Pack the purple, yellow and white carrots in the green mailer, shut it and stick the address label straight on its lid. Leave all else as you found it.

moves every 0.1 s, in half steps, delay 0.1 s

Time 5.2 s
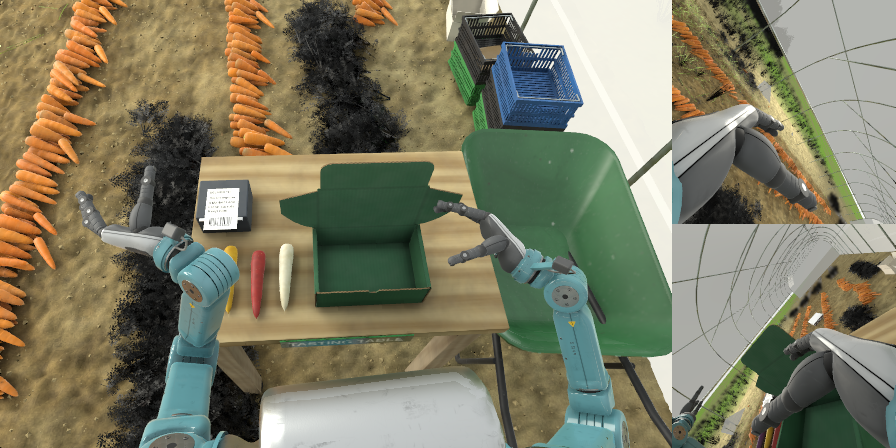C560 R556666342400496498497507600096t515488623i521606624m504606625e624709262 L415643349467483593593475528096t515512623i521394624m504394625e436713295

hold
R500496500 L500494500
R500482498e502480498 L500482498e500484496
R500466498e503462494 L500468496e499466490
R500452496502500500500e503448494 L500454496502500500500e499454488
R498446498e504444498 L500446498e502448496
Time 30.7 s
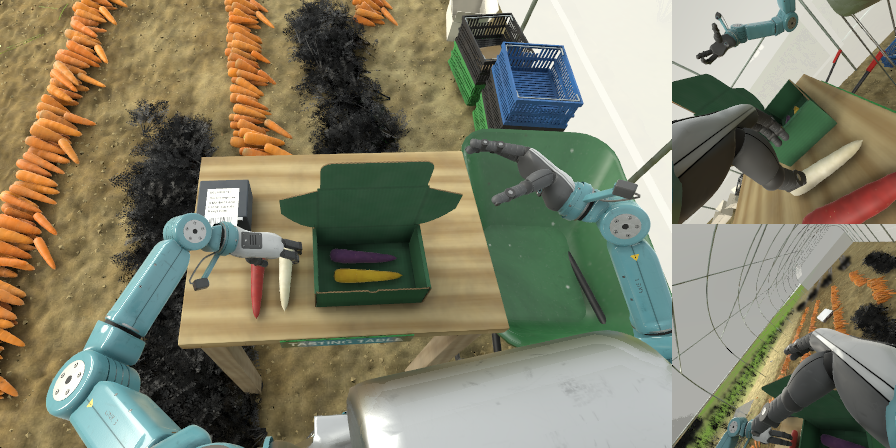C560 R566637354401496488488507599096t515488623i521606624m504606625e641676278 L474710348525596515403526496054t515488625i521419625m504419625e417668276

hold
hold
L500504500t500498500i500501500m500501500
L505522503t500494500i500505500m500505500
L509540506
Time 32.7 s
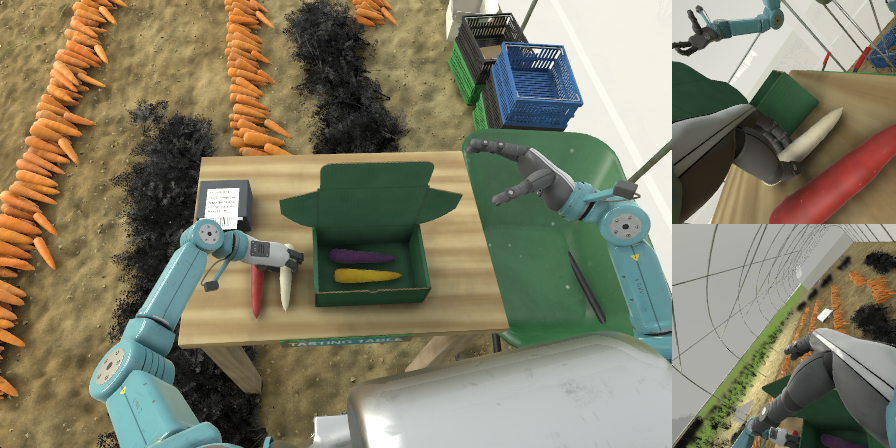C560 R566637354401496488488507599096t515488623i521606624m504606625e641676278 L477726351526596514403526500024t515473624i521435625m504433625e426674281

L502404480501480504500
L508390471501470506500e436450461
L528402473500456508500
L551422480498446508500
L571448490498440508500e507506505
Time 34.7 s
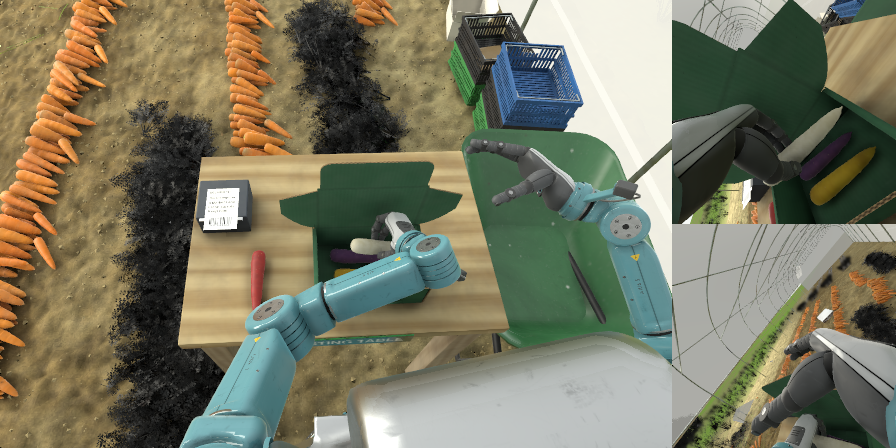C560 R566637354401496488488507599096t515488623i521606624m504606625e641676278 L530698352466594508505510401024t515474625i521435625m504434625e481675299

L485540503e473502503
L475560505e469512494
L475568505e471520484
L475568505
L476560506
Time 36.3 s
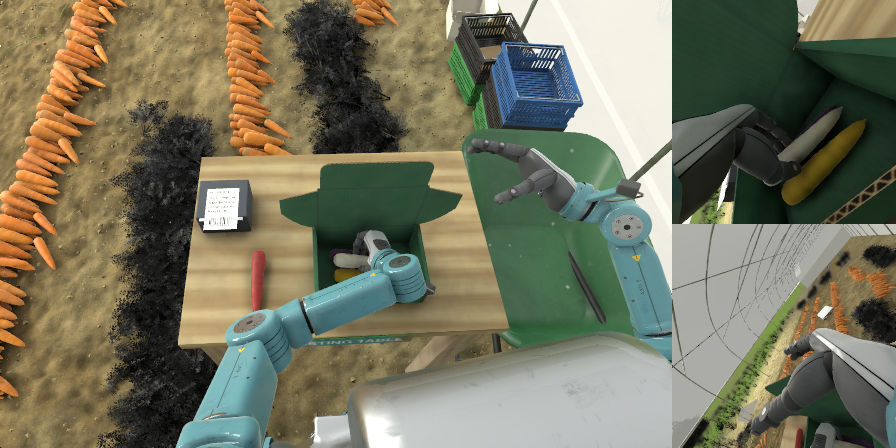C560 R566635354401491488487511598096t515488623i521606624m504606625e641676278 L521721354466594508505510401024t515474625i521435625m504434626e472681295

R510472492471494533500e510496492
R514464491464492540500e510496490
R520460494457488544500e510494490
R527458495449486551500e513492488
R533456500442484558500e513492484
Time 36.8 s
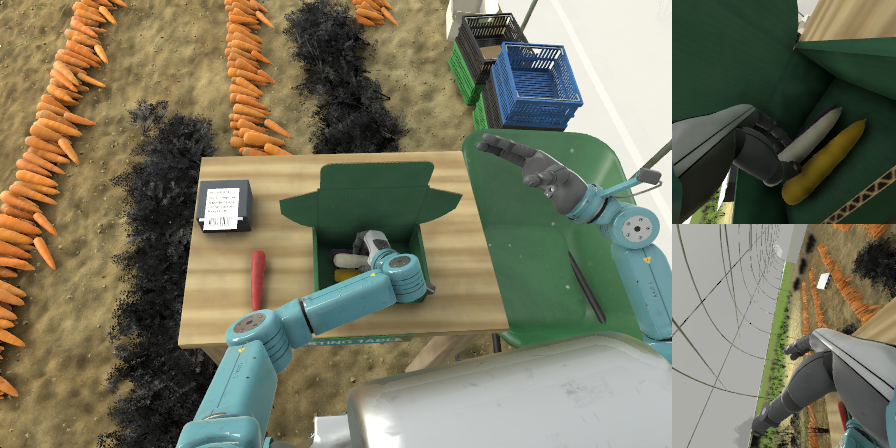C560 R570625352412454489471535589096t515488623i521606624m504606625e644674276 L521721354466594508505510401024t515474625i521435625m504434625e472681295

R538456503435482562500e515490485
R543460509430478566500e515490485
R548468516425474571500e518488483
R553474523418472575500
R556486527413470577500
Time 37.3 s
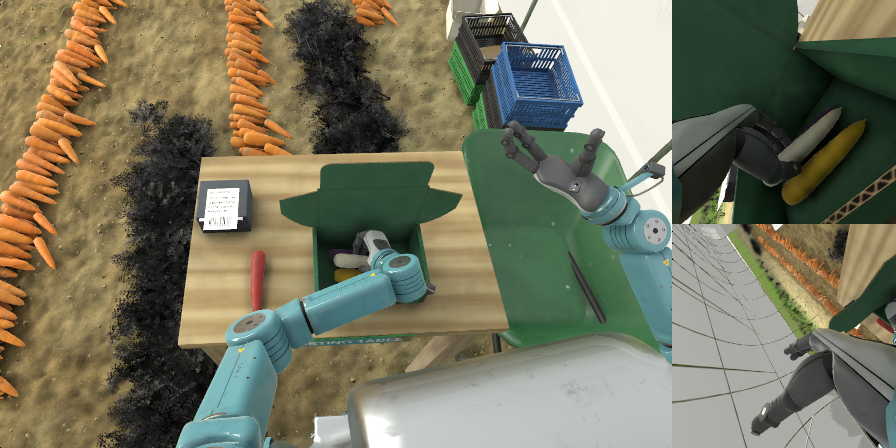C560 R583613355453414520429551549096t515488623i521606624m504606625e648671272 L521721354466594508505510401024t515474625i521435625m504434625e472681295

R555496529411466580500
R551508532408464584500
R544522533405462587500e520480482
R537534532405462589500e520478482
R529542526402462591500
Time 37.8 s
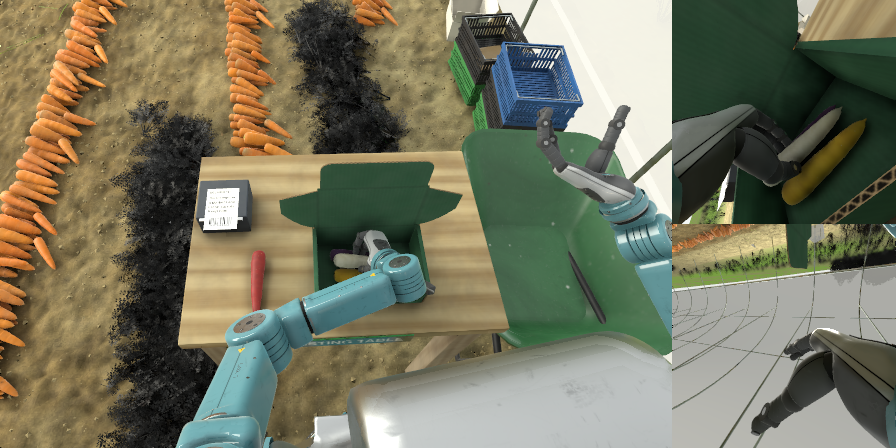C560 R598616366496441580400499494096t515488623i521606624m504606625e653667267 L521721354466594508505510401024t515474625i521435625m504434625e472681295

R520550520402464591500
R514554513404466591500
R505556507407468590500
R498556502407472588500
R495554495410476586500
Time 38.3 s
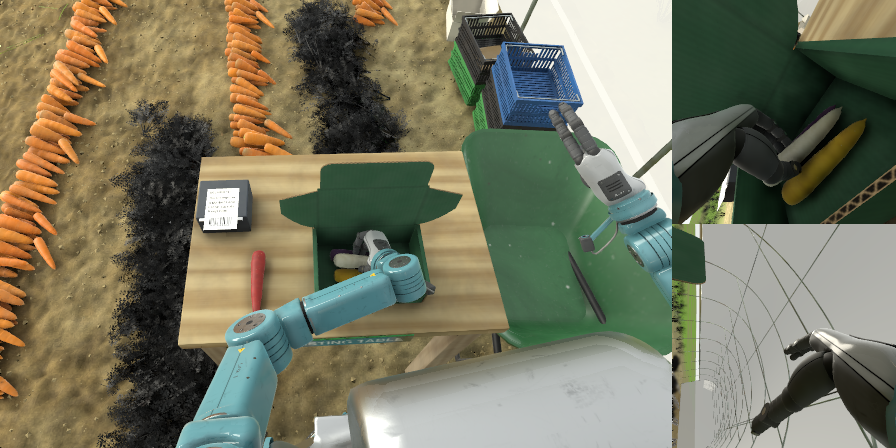C560 R601633371483519597438422505096t515488623i521606624m504606625e658661263 L521721354466594508505510401024t515474625i521435625m504434625e472681295

R492552488412480583500
R491546486418484575500e510480492
R489540484421488570500e509482494
R489534482424490564500e509480494
R490528480429492559500e509478496
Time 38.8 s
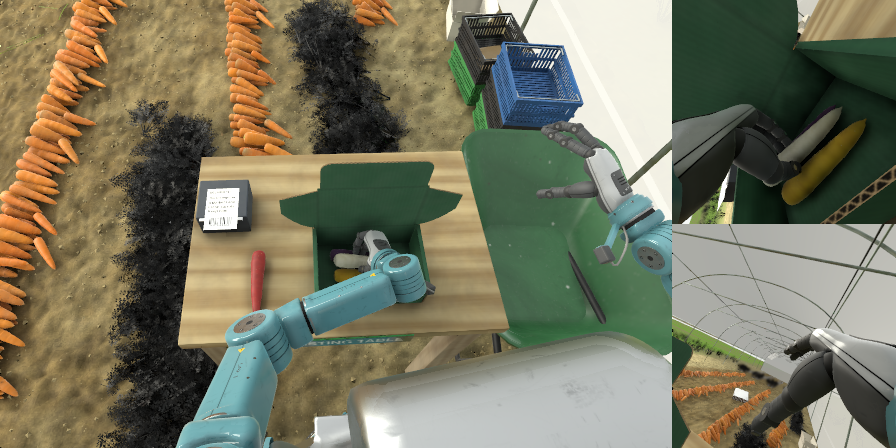C560 R597647366441555559493424564096t515488623i521606624m504606625e661655260 L521721354466594508505510401024t515474625i521435625m504434625e472681295

R492522480437494553500e507480497
R492518480444496546500e507482495
R493514482449498541500e507480495
R493510484457498534500
R494506487464498528500 Li500509498m500507497
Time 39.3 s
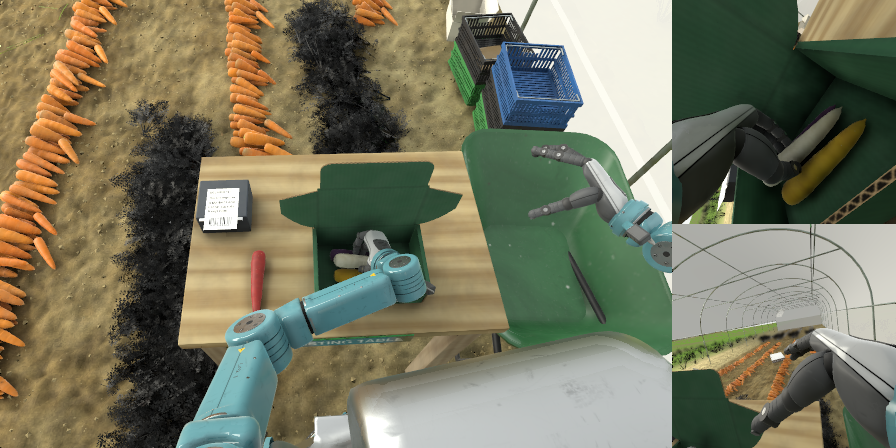C560 R594651359416546527514470594096t515488623i521606624m504606625e663649259 L521721354466594508505510401024t516474625i521435625m504434625e472681295

R496504491471500521500
R497504493481500515500
R497502495488500508500
R498502498495500503500
R500500500
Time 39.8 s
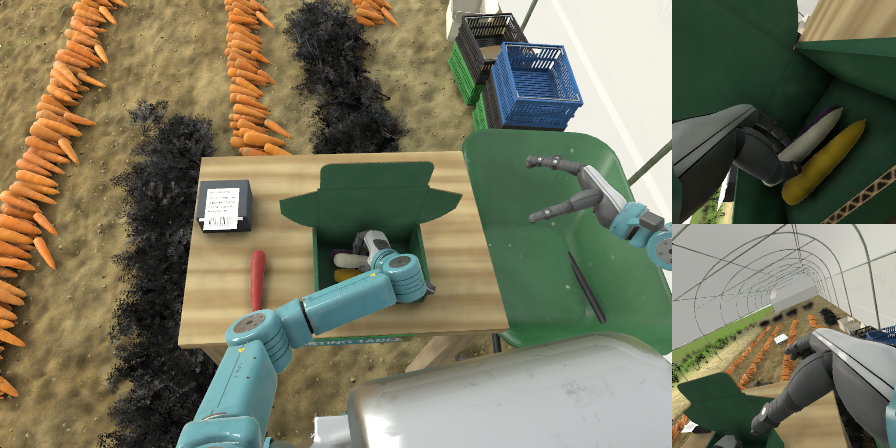C560 R593652357409538518516491598096t515488623i521606624m504606625e663648259 L521721354466594508505510401024t515474625i521435625m504434625e472681295

hold
hold
R480508498t500501501i500499501m500498500 L500500500t501486497i500507498m500506498
R456520493t500507501i500493501m500493500 Lt500494499i500503499m500502499
R432528495t500511501i500488501m500488500 L502498500t500501500i500499500m500499500
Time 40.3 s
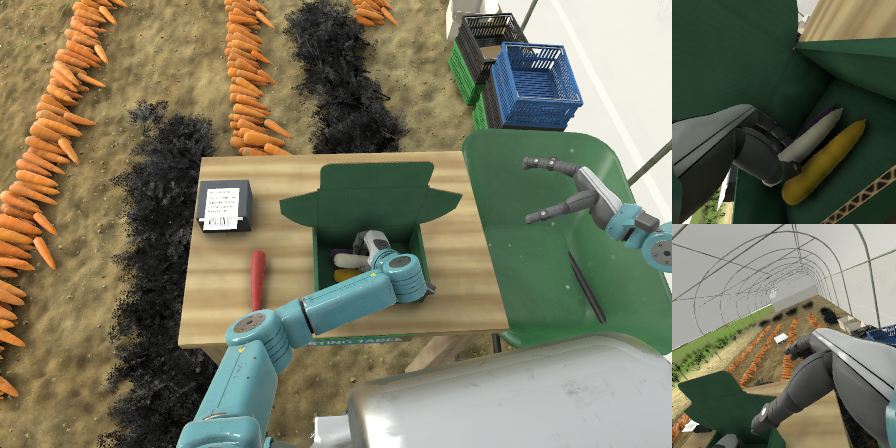C560 R590653356409538518516491598096t515489623i521604625m504605625e663648260 L521721354466594508505510401024t515474625i521435625m504434625e472681295

R414530501t500514501i500486501m500488500 L502496498t500501500i500499500m500499500
R408522521t500513500i500488500m500488500 L502492498t500502500i500498500m500498500
R412512542t500512500i500489500m500488500 L504486499t500502500i500498500m500498500
R427500559t500513500i500490500m500488500 L513468498t500505500i500494500m500494500
R441492564t500513500i500489500m500488500 L519446496t500504500m500496500
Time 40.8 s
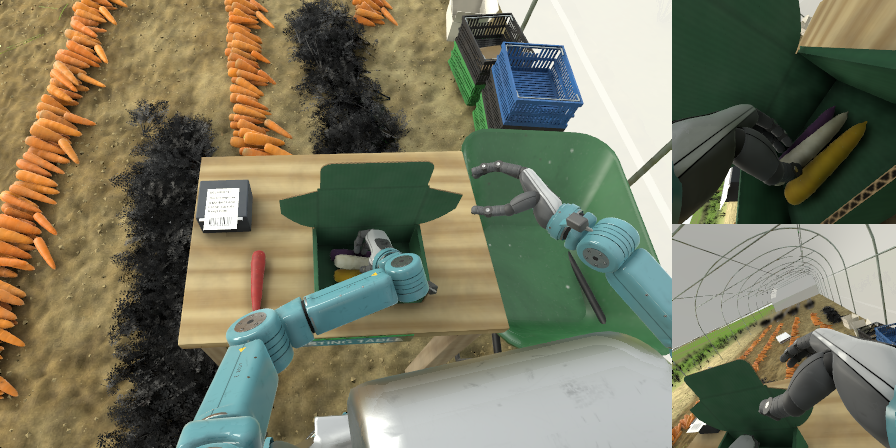C560 R568659362409537518516491598062t515508624i521585626m504586625e653665272 L522718354466594508505510401030t515477625i521432626m504431625e473681296

R459490555t500506500i500493500 L525422495t500502500i500496500
R471492541t500508499i500494499m500497499 L522408494501500494500e508460532
R486494522t500499500i500498500m500498500 L489402492503500474500e457466530
Rt500503500i500497500m500496500 L449404492505500454500e409490506
Rt500507499i500494499m500497500 L420416492508498440500e384516477
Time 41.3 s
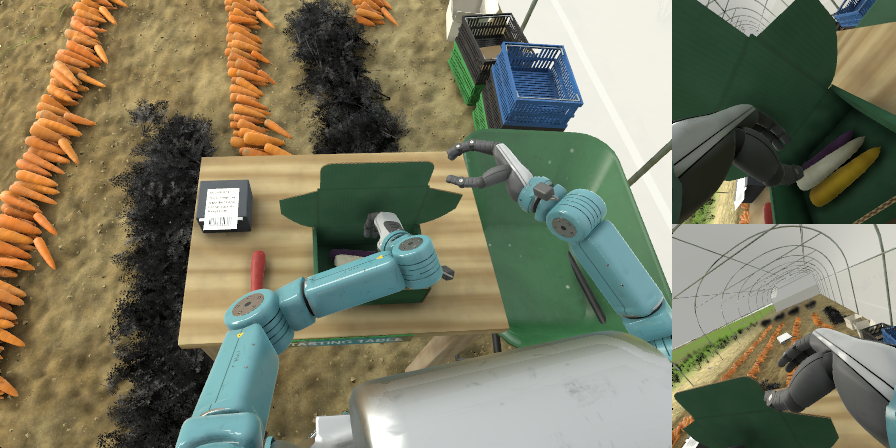C560 R560657373409538518516491598042t515519624i521575625m504576625e641670286 L525696352478597510506511401037t515479625i521427626m504428625e472674301

Rt502523495i500485497m500493498 L407426494509498436500e377526453
Rt500501500i500499500m500499500 L403432493509498434500e378526435
Rt499494501i500505501 L403434495509498434500
L403436495509498434500
R500502500 L409438498509498434500
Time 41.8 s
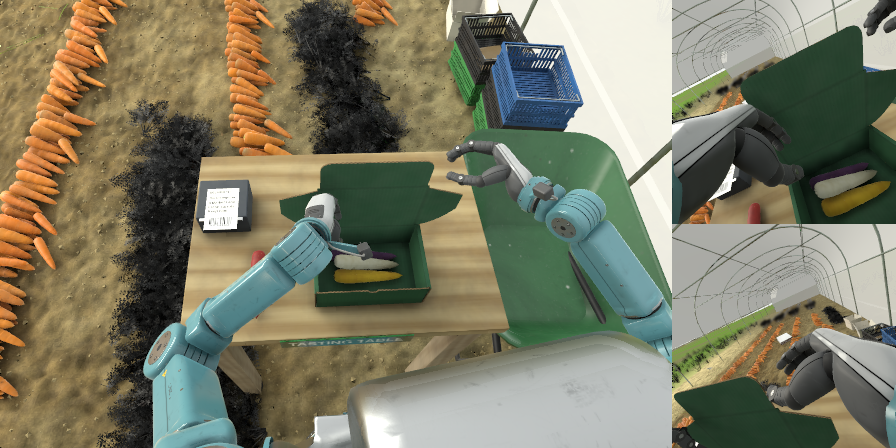C560 R560657372409537518516491598032t515524624i521571625m504573625e641670286 L503677351535592518514513402037t515479625i521427626m504428625e442679289

L422440515509498434500
L436444534509498434500
L458454559509498436500
L477462577510498441500
L493474574507498453500
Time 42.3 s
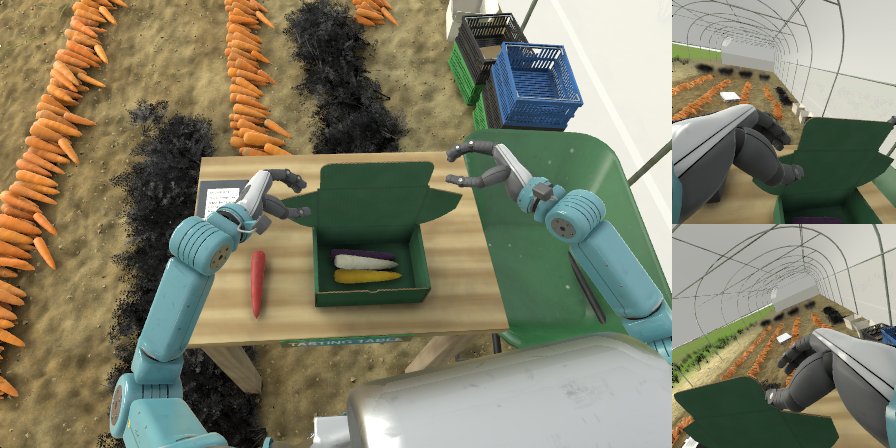C560 R560657372409538519516491598036t515521624i521573625m504573625e641670286 L488661359580556524522510403037t515479625i521427626m504428625e429683272

L499482557505498466500
L502490531503498482500
hold
hold
hold
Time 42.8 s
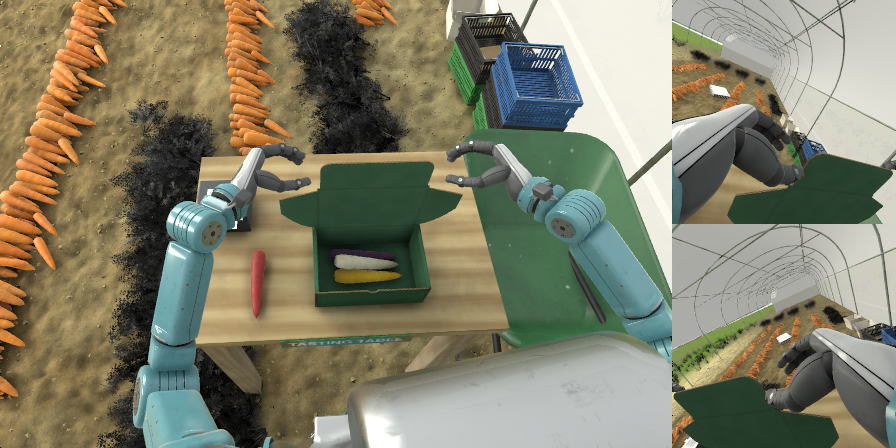C560 R560657372409538518516491598036t515521624i521573625m504573625e641670286 L488657369589537527525508404037t515479625i521427626m504428625e436685276

hold
hold
Re482522498
Re462542497
Re447552498
Re441552499
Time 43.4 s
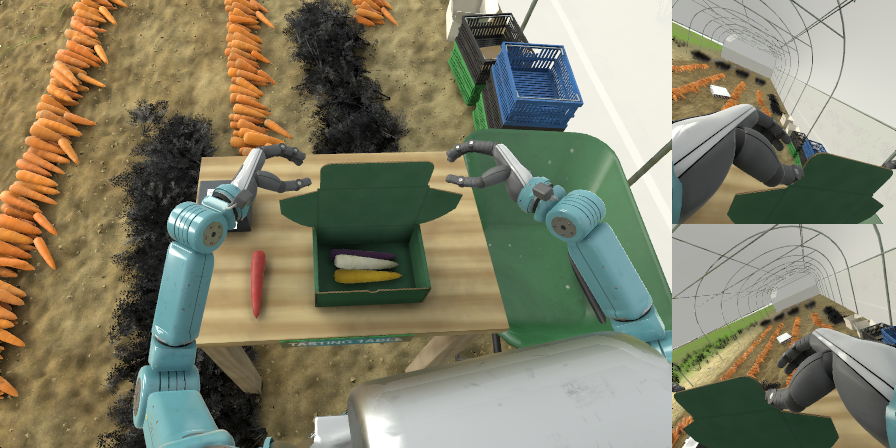C560 R560657372409537518516491598036t515521624i521573625m504573625e637675286 L488657369589537527525508404037t515479625i521427626m504428625e436685276

R500500500e437548500
Re433544501
Re441534501
hold
hold
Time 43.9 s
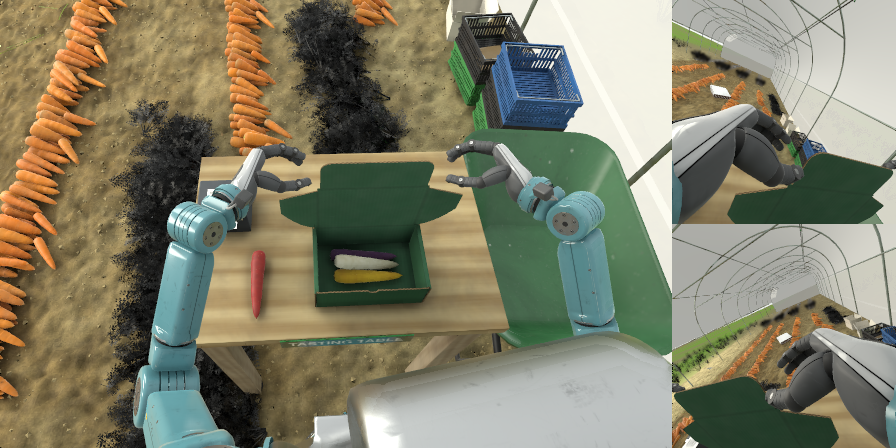C560 R560657372409537518516491598036t515521624i521573625m504573625e621686286 L488657369589537527525508404037t515479625i521427626m504428625e436685276

hold
R484500499t500505500i500496500m500495500 L516502501t500493500i500506500m500505500
R467500500 L530502502
R459500500i500496500 L538500501t500493500i500506500m500505500
R460500498t500504500i500496500m500495500 L540500502t500494500i500506500m500505500
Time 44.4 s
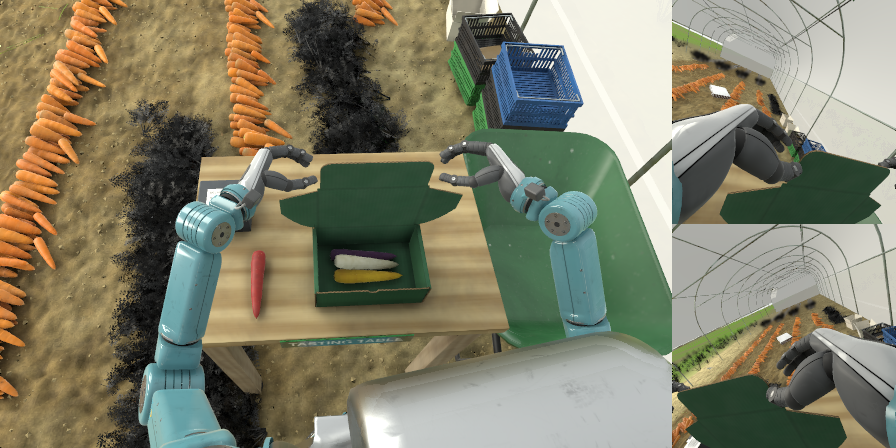C560 R556657372409538519516491598029t515525624i521569625m504569625e618687286 L492657370589537527525508404027t515474625i521432626m504432625e437686277

R460500498i500496500 L540498502t500495500i500506500m500505500
R464500499t500503500i500496500m500495500 L536498501t500495500i500506500m500505500
R476500499t500503500i500496500m500495500 L522500500t500494500i500506500m500505500
R488500500t500503500i500496500m500495500 L510502500t500494500i500506500m500505500
Rt500503500i500495500m500495500 L504500501t500494500i500507500m500505500
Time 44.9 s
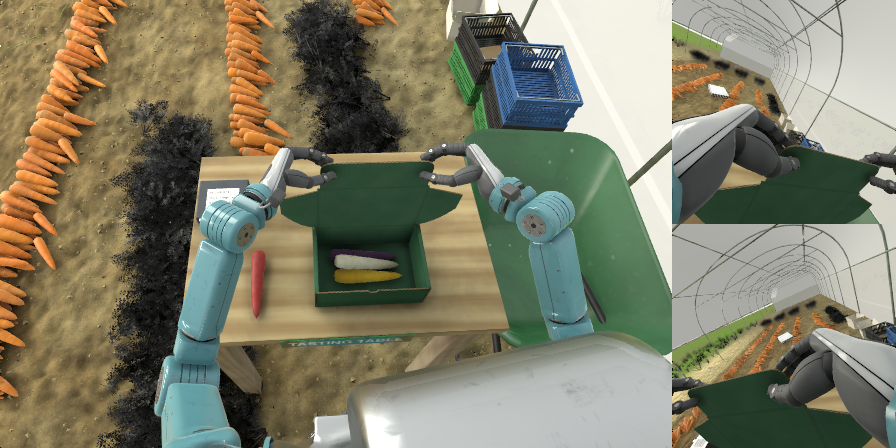C560 R547657372409538519516491598018t515529624i521564625m504562625e612688288 L500657370589537527525508404011t516466625i521441626m504439625e443687280

R498500500t500503500i500495500m500495500 L504500501t500494499i500507499m500505500
R498500500t500504500i500495500m500495500 L504500501t500494499i500506499m500505500
R496500499t500504500i500495500m500495500 Lt500499500i500502500m500505500
Rt500504500i500495500m500495500 L504500501t500498500m500503500
R498500500502498500500t500504500i500495500m500495500 L504500501502502500500t500491497i499507497m500501499
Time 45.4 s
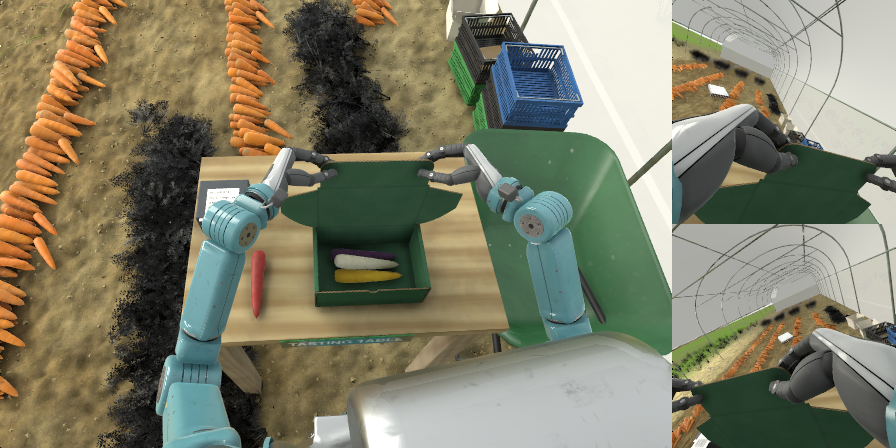C560 R547657372409538519516491598006t515534624i521556625m504554625e611688289 L501657370589537527525508404001t515462625i522446626m504446626e444687280

R498502500515494497500t500504500i500495500 L504502499513504505500t501483493i499511495m501503497
R500502498528490493500t500502500m500499500 L502502498527508509500t502478491i498514494m501505497
R501502496534488492500t500506498i500496498m500497498 L501502496533512511500t502480492
R498504498534488492500t501513495i499491495m500495497 L500502498535514511500i499515494
R498506498536488493500t502518492i499487493m500494496 L498504498536514511500i500516493
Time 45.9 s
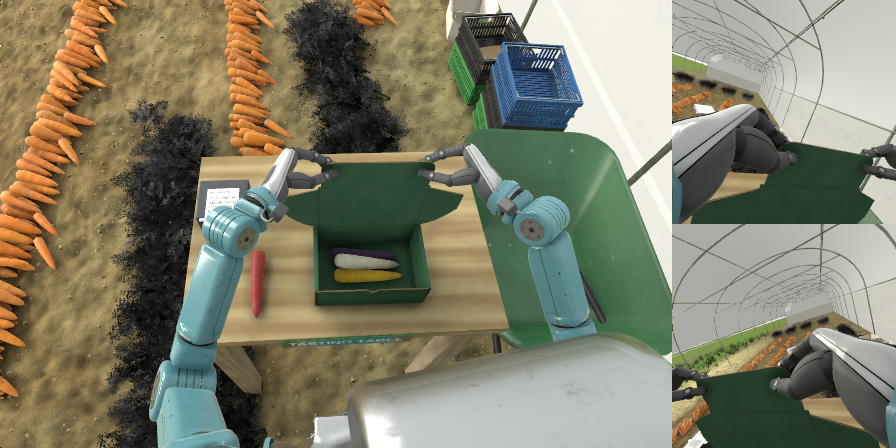C560 R546657371409538519509471595000t516538624i521553626m504551625e614689286 L502657369589537527518528406000t515459624i519446626m504447625e441687278

R501506496538486493500t501517493 L501508496536514511500
R502512492541484490500i498486494m501495498e534490491 L502510490540514514500
R500516488545482489500t499516494e533490490 L502516488546516515500
R500524488549482487500t498516494i498485494m501497499e516498489 L502524488547518518500e496504487
R500532488549482487500t497514494i500483493e489514486 L502530488547518518500t498483493i500520492m500502499
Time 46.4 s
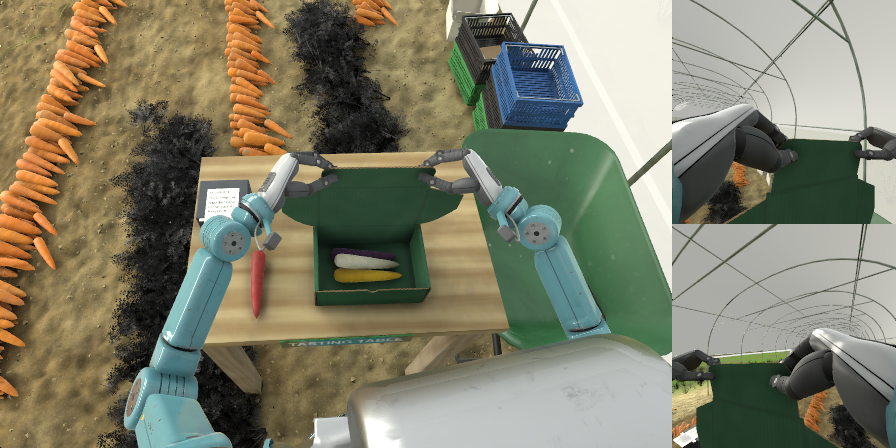C560 R546658369410537521493438578000t519541623i519555626m505549624e622687284 L501658367588537530501562422000t519457624i520444627m505449624e434685274

R501536486552482486500e462528484 L503536484551520520500t495485494i500520492
R499542484554480484500t493510496i500480491m500495497 L503540482553520521500t494487494i500522491
R499542484556478485500 L503540482555522521500t494487494i500519492m500504498
R501538486556478485500t494514495i501485494 L505534483555522521500t493484493i496516493
R502536488556478483500 L503534484555522521500t493481492m500502499
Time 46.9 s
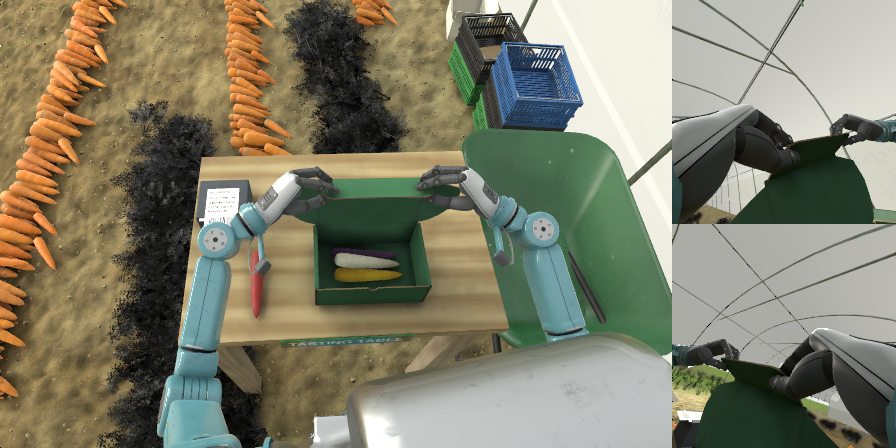C560 R547666365410537524473411537000t518539624i517552624m505550625e614692281 L502666363587537533477589460000t520460625i524447626m504448624e444691273

R502538492556478483500t494517493i502488495 L502534490555522521500
R501540496556478483500 L503536496555522523500
R500542502554478482500 L502538500555522523500
R499540504548480483500 L502536502547518521500
R501534504538484483500 L501530504537516520500
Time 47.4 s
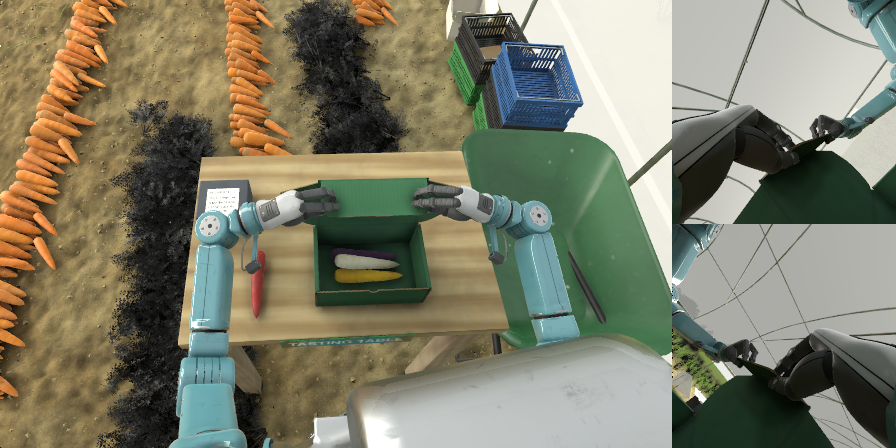C560 R547674363411535528460410484000t518538624i522553625m504553625e608690288 L502675361586535536458590512000t518460625i523445626m504445625e450689280

R502524502523490486500 L502520502524510515500
R500516502508494489500t493517493m500489496 Lt495480492m500507497
hold
hold
R500506502493500495500t497511496i499492497m501494497 L500502500493500505500t497488495i498510496m501504498
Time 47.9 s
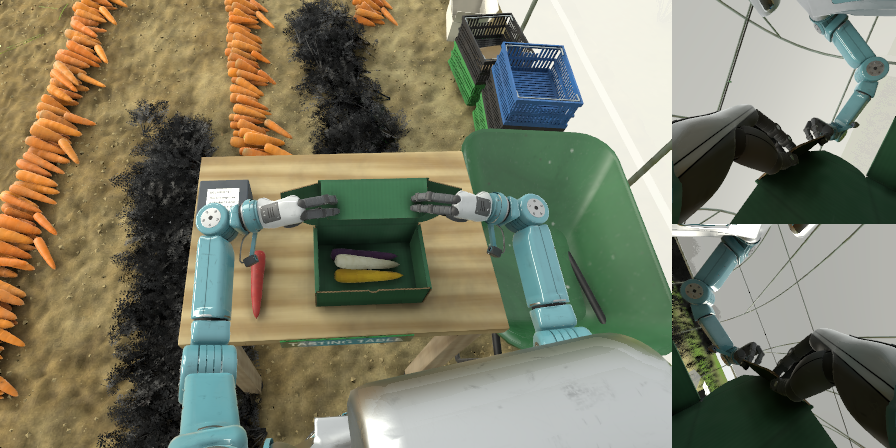C560 R547677363411534529457416468002t515537624i522553626m503555626e607687292 L502678361586535537454585528002t517461625i523446626m503444625e451687285

R500504500489502496500t500502500i500499500m501499500 L500500500491498502500t500498500i500502500m500501500
R500502498489502496500t501499500i500501500m501501500 L500498498489498502500t501500500i500499500m500499500
R499496496486502497500t501499500i500501500m500501500 L499494496488496500500t500501500i500498500m500498500
R504484491475506503500t501499499i500502499m500502499 L496480491476492495500t500501500i500498500m500497500
R515470487464512509500t500498500i500502500m500503500 L484466487464486489500t500501499i500497500m500497500
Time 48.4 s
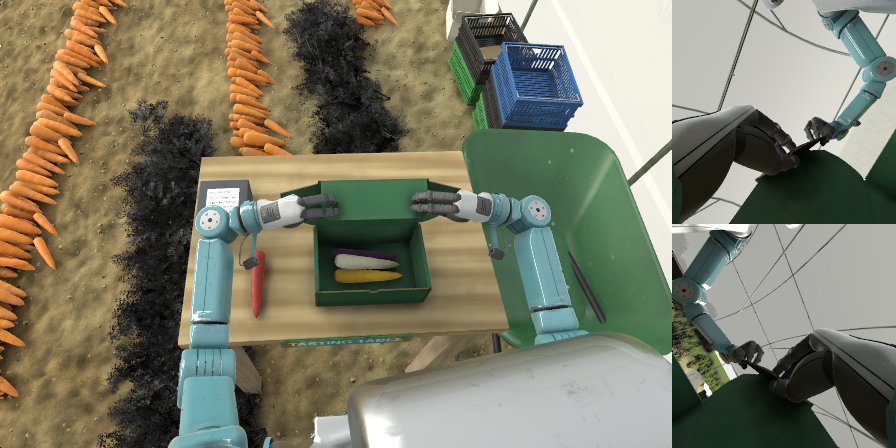C560 R547676363411537528457413476006t516535624i522556626m504557627e607688291 L502677361586537535455587519006t517464625i523444626m504442625e450688283

R536462485455516511500t500492500i500509499m500510499e538516454 L465460483456484483500t499506499i500491499m500493500e467516451
R556462487453516513500t499487500i500515498m500513499e550510455 L447462481456484483500t499511500i499484499m500489500
R567468493466510506500t499483500i500522497m500515499 L435470489469490490500t499515500i498484499m500485500
R567478501489500496500t499481500i499521499m500516500 L433478497489498502500t499517500i498485500m500483500
R551488512515488485500t500481500i499516501m500517500 L447488508513510517500t499518500i499486500m500482500
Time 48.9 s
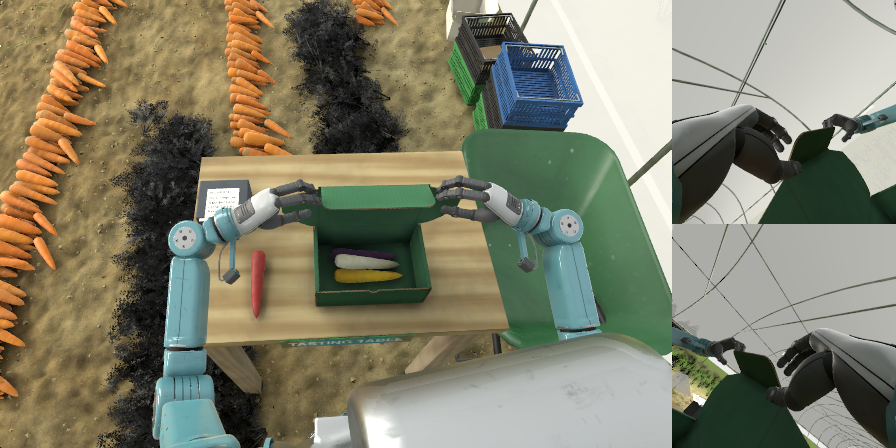C560 R559668360412539525462408511038t515521624i522576624m504572625e617691281 L490668357586539533464592485034t516476625i522427626m504428625e442690273

R533498521535480476500t500487500 L466498518533520527500t499515500i499488500m500487500
R522502523544476472500t500495500 L475502522543526531500
R522502521547474470500t500499500 L476502518544526533500
R523500519549474471500 L476500516544524533500
R521500518547476470500 L476500518544524533500
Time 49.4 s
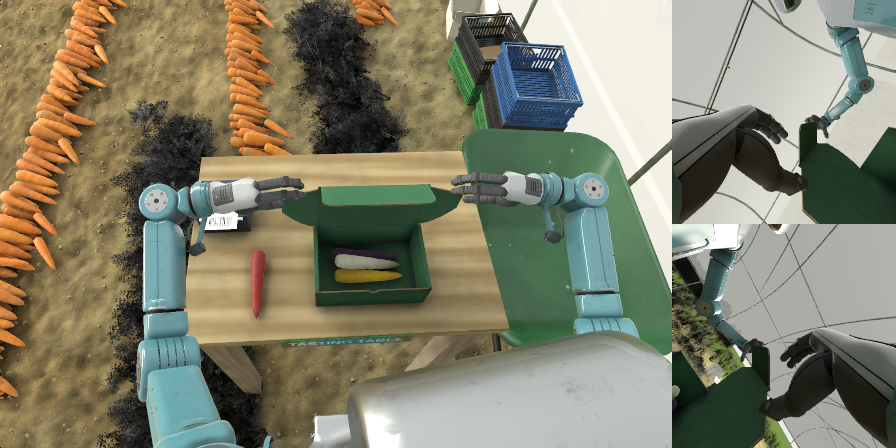C560 R568668365417550524445421472066t515506624i521588625m504587625e621680294 L481668361581550532443579522066t515493625i521413626m504413625e437679285

R520502520546476472500 L478502518544526533500
R520506520547476470500 L480506518544524533500
R514516521547476470500 L486518520544524533500
R506528520544476472500 L492528519542524533500
R498536518540478475500 L498536518537520530500
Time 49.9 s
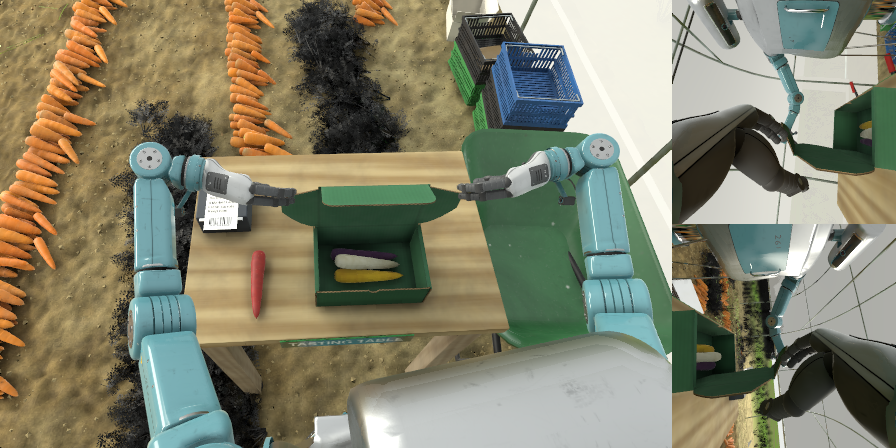C560 R573670370425559530439458433066t515506624i521588625m504587625e620665307 L476671366572559537434543562066t515494625i521413626m504412625e436664298

R495536515531482480500 L501536515528516522500
R496522507518490489500 L502522509516510513500
R500508502507498495500
L502500500502500500500
L500500500
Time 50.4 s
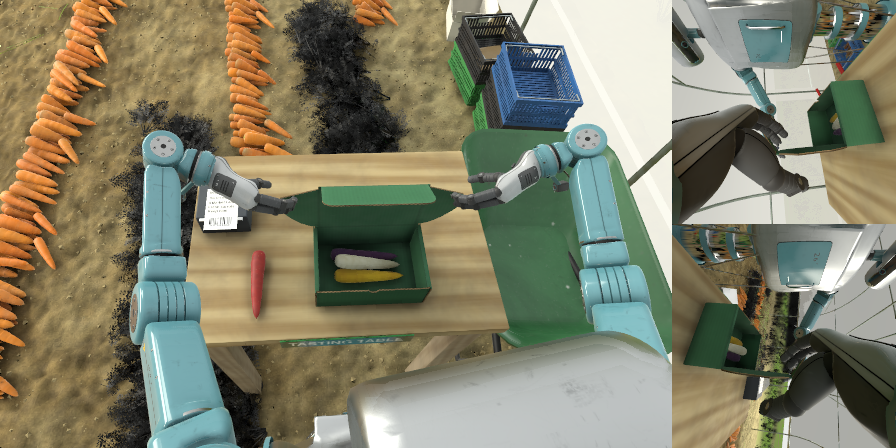C560 R573676373429562534443479420066t515506624i521588625m504587625e618661310 L476676368568562540436522574066t515494625i521413626m504412625e438659302

hold
R498502500t500504500i500496500m500497500 L502502500t501499500i500502500m501503500
R488514500500498500500t500509500i500491500m500492500 L514514501500502500500t501493500i500507500m501508500
R478528500500496500500t500502500i500499500m500499500 L524528503500504500500t500490500i500511500m500512500
R474538499500496500500t501511500i500493500m500497500 L530538504500506500500t500490500m500505500
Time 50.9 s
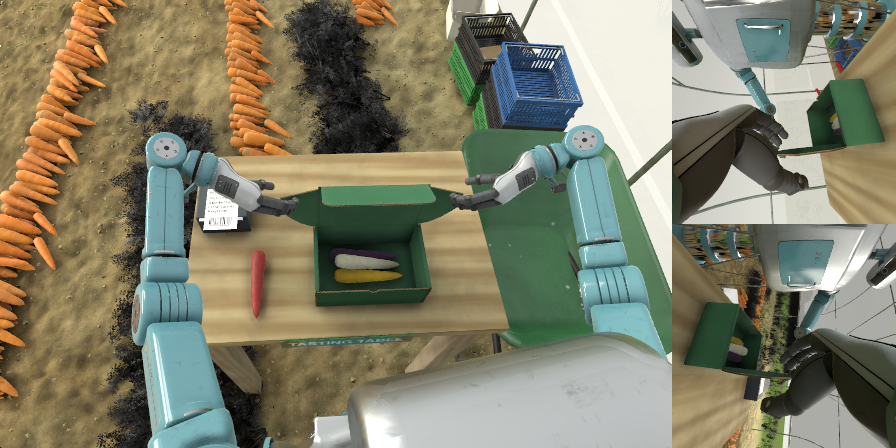C560 R571678373429562534444479420056t515511624i521582625m504582625e618661310 L477678369568561540437522575058t515490625i521417626m504417626e439660302

R474538499500496500500t500501500i500498500m500498500 L532538504t500497500m500505500
R476534497500500500500t500504500i500495500m500495500 L528532502500500500500t500497500i500502500
R478526498498508500500t500503500i500496500m500495500 L522526500498494500500t500499499i500503499m500502499
R484520497494518501500t500502500i500498500m500499500 L516520499494484501500t500491498i500507499m500503499
R489514496492526500500t501517498i500489499m500494499 L513514496490474500500t500499500i500501500m500501500
